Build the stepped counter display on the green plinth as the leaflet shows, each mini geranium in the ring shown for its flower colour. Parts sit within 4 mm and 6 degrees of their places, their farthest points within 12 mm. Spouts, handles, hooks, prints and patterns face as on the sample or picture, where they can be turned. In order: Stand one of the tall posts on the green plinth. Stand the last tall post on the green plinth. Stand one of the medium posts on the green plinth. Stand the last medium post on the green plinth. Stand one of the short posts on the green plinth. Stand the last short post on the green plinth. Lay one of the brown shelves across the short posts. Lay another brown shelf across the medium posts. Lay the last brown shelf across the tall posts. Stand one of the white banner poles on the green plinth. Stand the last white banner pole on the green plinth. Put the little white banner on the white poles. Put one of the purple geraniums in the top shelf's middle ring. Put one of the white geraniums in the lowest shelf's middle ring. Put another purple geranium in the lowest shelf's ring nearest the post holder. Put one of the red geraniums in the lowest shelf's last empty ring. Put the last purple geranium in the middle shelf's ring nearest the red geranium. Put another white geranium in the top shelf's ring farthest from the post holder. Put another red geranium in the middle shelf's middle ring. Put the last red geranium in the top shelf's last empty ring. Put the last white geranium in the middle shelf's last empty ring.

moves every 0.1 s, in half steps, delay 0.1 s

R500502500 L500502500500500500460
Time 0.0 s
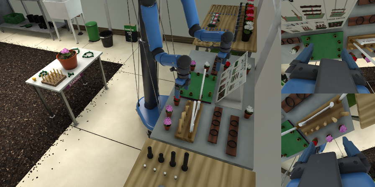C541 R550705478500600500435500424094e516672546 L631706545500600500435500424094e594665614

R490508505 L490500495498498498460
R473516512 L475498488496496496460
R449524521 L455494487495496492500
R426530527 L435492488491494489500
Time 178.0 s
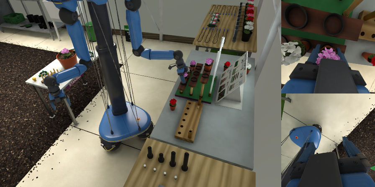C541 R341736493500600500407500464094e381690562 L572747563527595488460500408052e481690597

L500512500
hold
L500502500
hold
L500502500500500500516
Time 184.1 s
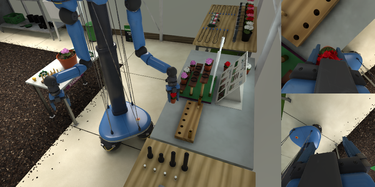C541 R341736493500600500407500464094e381690562 L544755517505596471402500481052e485690591

L513440573500484500500
L515442575500484500500
L519442575502484500500
L523446576502484500500
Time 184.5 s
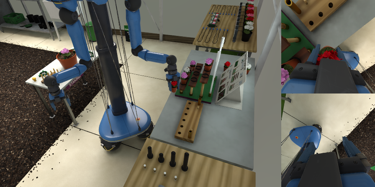C541 R341736493500600500407500464094e381690562 L547741533509595471405500469052e478690598

L525450578500484500500
L529454580500484500500
L533458582502484500500
L539462583502484500500
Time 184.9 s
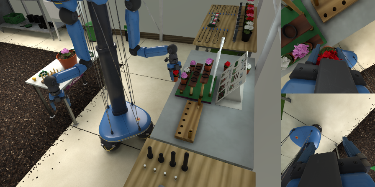C541 R341736493500600500407500464094e381690562 L552729551512595472409499458052e474690600

L543466583502484500500
L547474581502484500500
L553478582500484500500
L555482582500484500500
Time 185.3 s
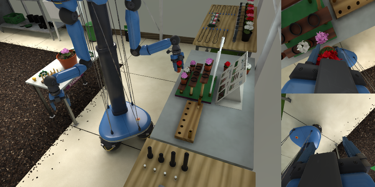C541 R341736493500600500407500464094e381690562 L561721569515596475415499447052e477690598

L557488582502484498500
L559494580502486498500
L559502578500486500500
L560516568500486500500
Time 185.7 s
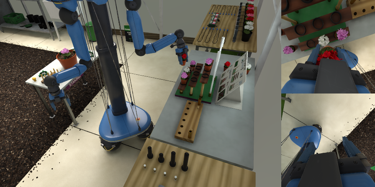C541 R341736493500600500407500464094e381690562 L573718587519595477422500438052e487690597

L556530556502486500500
L547550541502486500500
L536568528500486498500
L525582520500486498500
